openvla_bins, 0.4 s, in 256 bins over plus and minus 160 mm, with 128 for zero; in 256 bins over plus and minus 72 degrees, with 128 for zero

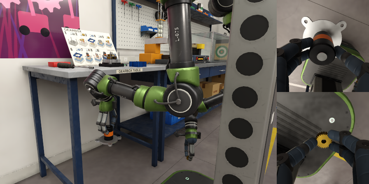R 264 331 897, -1 98 20, 9 -20 98, 17, tips 0 -18 145, 12 17 146, -12 17 147. L -136 166 786, -1 98 20, 46 -17 87, 33, tips 0 25 145, 12 -24 146, -12 -25 146. Base. Camera 918, 1 -98 -20

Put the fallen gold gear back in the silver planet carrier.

107 83 142 127 141 131 6 128 128 128 128 128 128 128 128 128 128 128 128 128 128 128 36 128 128 128 128 128 128 128 128 128 128 128 128
